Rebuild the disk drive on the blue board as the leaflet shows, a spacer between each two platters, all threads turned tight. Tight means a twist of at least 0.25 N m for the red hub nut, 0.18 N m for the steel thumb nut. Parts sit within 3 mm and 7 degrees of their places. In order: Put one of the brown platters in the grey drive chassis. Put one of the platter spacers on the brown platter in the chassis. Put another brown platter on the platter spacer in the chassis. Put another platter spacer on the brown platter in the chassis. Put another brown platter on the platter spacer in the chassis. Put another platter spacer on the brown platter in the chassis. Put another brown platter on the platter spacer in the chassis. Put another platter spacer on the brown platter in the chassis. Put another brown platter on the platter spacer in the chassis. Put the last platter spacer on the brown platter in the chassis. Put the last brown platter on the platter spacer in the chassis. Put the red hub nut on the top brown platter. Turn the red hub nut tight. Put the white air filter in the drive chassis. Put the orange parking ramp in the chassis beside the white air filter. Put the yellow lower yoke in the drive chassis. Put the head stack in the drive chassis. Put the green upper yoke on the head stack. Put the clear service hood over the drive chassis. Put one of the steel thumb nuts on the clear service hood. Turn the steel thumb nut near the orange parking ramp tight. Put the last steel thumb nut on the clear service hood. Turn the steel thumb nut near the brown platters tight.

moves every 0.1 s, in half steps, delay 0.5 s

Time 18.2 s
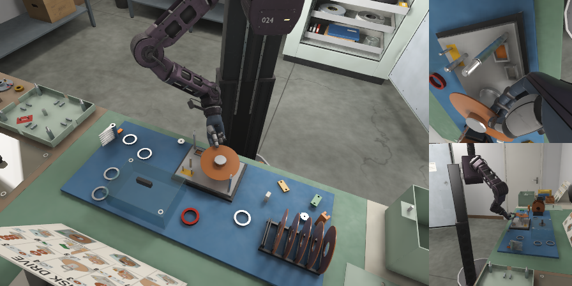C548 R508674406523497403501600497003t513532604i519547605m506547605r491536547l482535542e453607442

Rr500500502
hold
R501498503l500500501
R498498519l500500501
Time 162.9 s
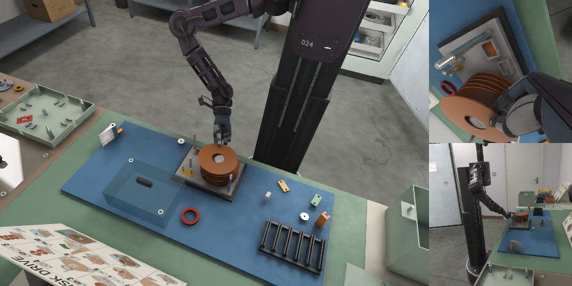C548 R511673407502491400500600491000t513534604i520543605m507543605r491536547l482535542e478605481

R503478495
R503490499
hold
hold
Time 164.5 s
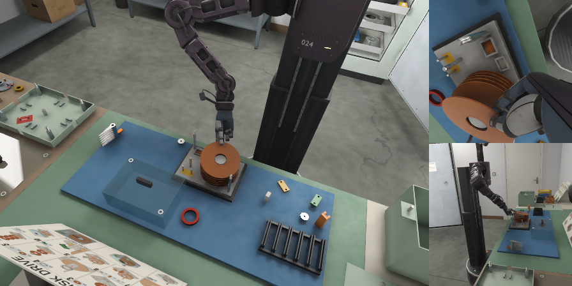C548 R512669405503516401500599516000t512534604i519543605m505543605r491536547l482535542e475596477

R502514505482500500500
R503518504475500501500
R503514504482500500500
hold
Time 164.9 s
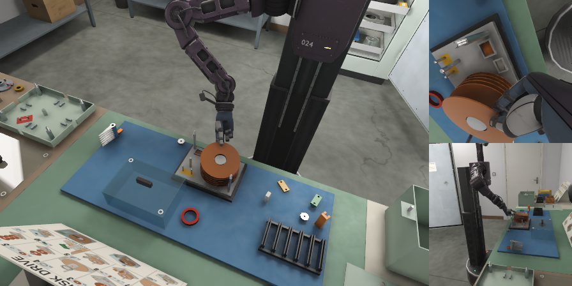C548 R512670406502516401500599516000t512534604i519543605m505543605r491536547l482535542e476596477

hold
hold
Rt500512495i499495498m500494497
R502498501502502501500t500501500i500499500m500499500
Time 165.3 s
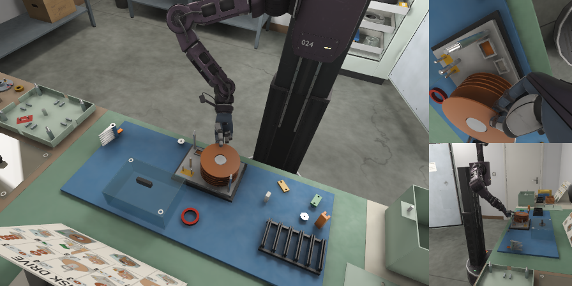C548 R512672406502508400500600508000t512534604i519543605m505543605r491536547l482535542e477601479

R503496504506502501500t500498500i500502500m500502500
R503496504511504501500t500496500i500504500m500505500
R504494502515506501500t500494500i500508500m500508500r500500501l500500501
R504492500517506501500t500494500i500508500m500509500r500499504l500498504
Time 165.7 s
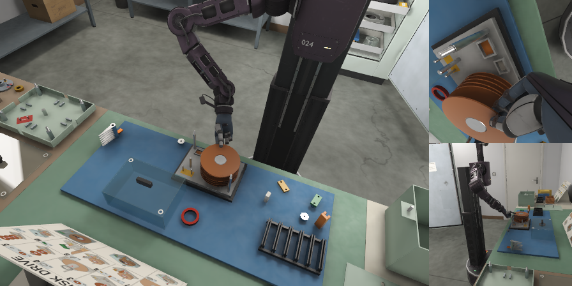C548 R512673406502502400500600502000t512534604i519543605m505543605r491536547l482535542e477602479

R504494500511504501500t500497500i501505500m500509500r500499503l500499503
R503498499504502500500t501500500r500498505l501498503
Rm500505500r500500503l501499504
Rr500501503
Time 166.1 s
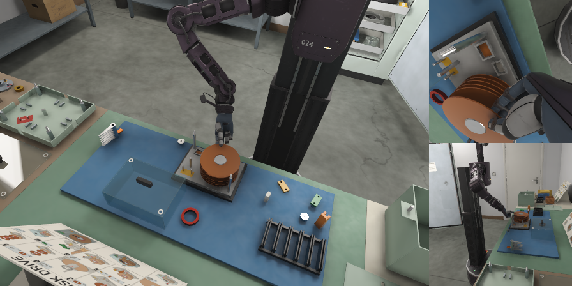C548 R512672407500508400500600508003t512530604i519546605m505545605r491536547l482535542e477601479

R501500498m500503501r500500502
R502500501m500502502r500499502
R502500519l500500501
R502494534m501500502
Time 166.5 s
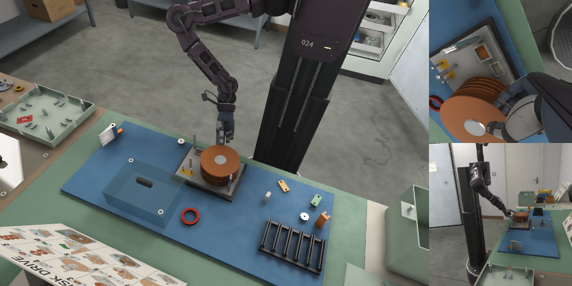C548 R512672407498515401500599515014t512526604i520552605m505553604r492534552l482533546e476599477

R502470534
R503448521501502498500m500497500
R501448503500512491500m500497499
R498462486500522482500
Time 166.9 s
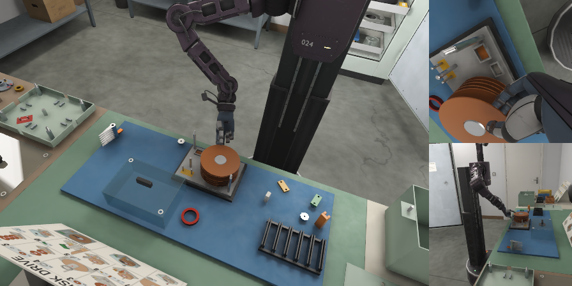C548 R512672407498515401500599515014t513527604i520552605m505555605r492534555l482532549e476599477

R497478474499528475500m500499499
R494490471500530471500
R492496465499536469500
R492498461499542464500
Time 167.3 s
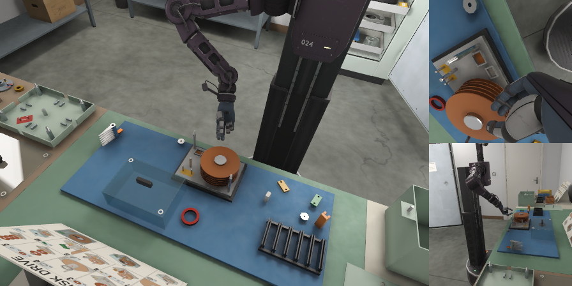C548 R512665413497515401502599515014t513527604i520552605m506554606r492534555l482532550e475595484

R493500459499546460500
R491502458500546458500e503506466
R490504455502546459500e502504463
R490504455501546461500e504506464
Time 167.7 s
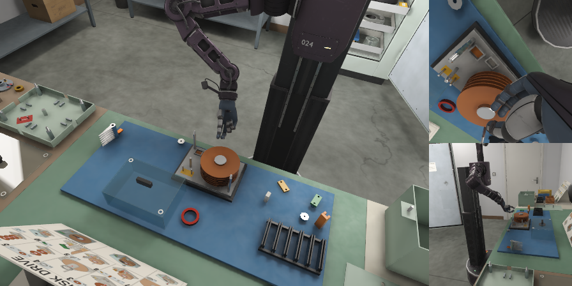C548 R510661409479517404523597513013t513527604i520552605m506552605r492534555l482532550e475594483

R490506455499548460500e505510467
R490506455497548461500
R490506455497548461500
R490506455498548462500
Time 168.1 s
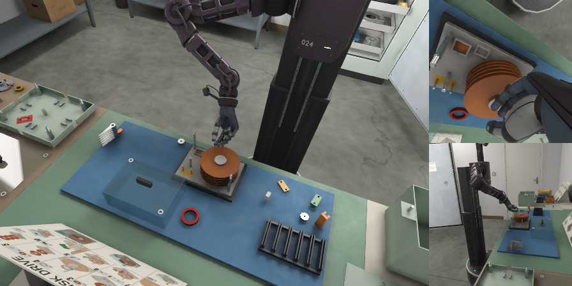C548 R507661400456527414551586500013t513527605i520552605m506552605r492534555l482532550e475596477

R488506455497548461500
R487506454497546461500
R486506456497546461500
R486504456498548462500
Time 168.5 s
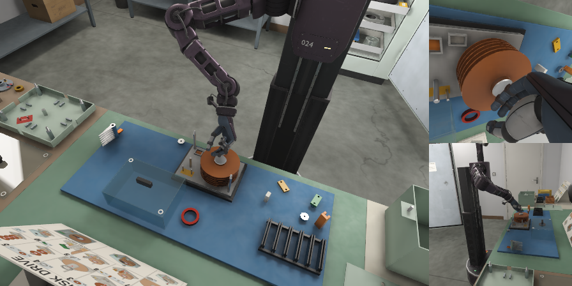C548 R504663392439542433570568478013t513527605i520552605m506552605r492534555l482532550e476598469

R486504456498548462500
R486504456497548461500
R486506456497548461500
R483506456496548463500
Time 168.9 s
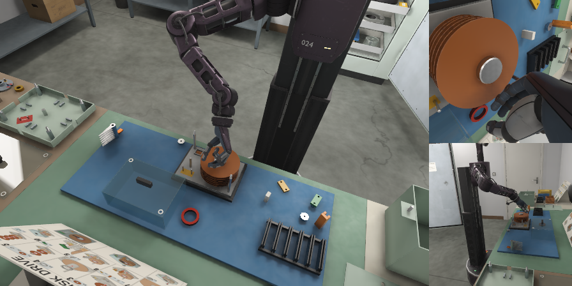C548 R501665384434557452575549455013t513527605i520552605m506552605r492534555l482532550e478601463

R483506456496548463500
R483506456496550463500
R485508457495550464500e519512469
R483508456495550464500
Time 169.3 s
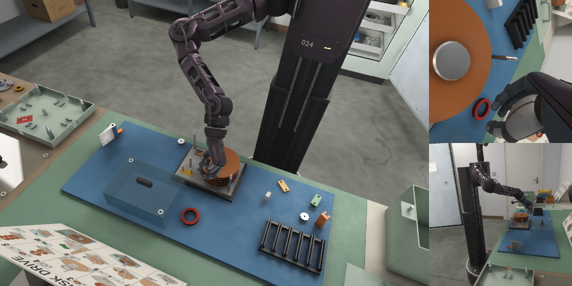C548 R498667374441577476563525427013t513527605i520552605m506552605r492534555l482532550e481603458

R482508458495550464500
R483512461497548465500
R485512466496542471500
R488512470495538473500
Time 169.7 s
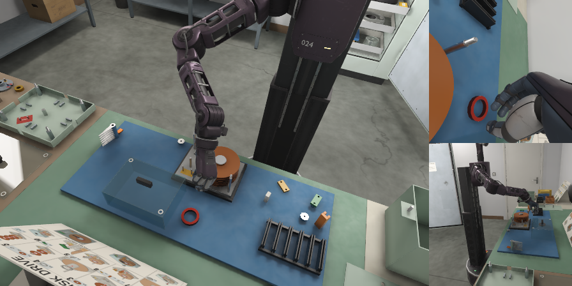C548 R495669366456589490542511410013t513527605i520552605m506552605r492534555l482532550e484607452

R488516474496534476500
R491522478497530479500
R494532484497520488500
R499540493
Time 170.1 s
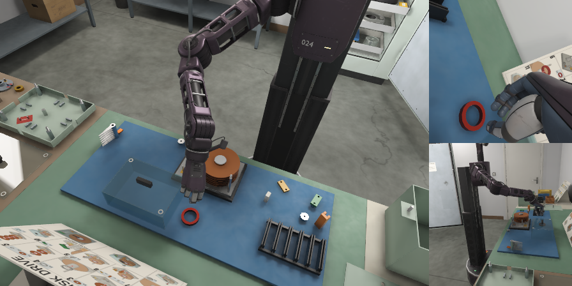C548 R491672358479598500509502400013t513527605i520552605m506552605r492534555l482532550e489610445

R503530499
hold
R502498501500500500500
hold
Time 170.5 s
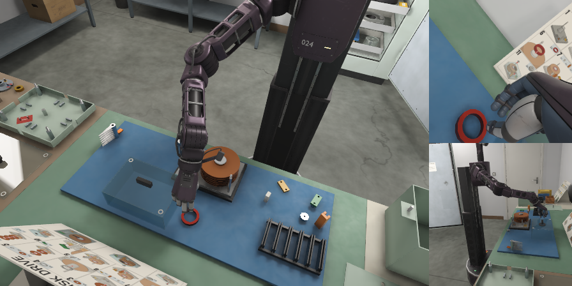C548 R489676352499600500482500402013t513527605i520552605m506552605r492534555l482532550e494613439

R502498501
hold
hold
hold
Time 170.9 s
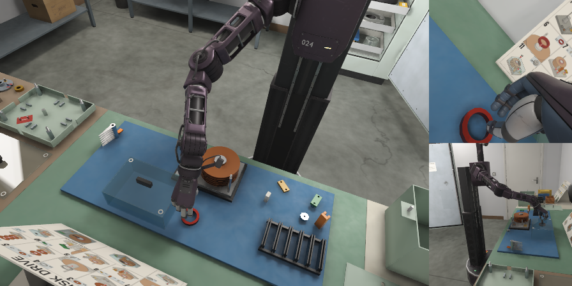C548 R489682351500600500480500402013t513527605i520552605m506552605r492534555l482532550e498615437

R503498504
hold
R504498502
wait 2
Rt500499500i500501500
Rt500491501i500510502m500506501r500499504l500500501
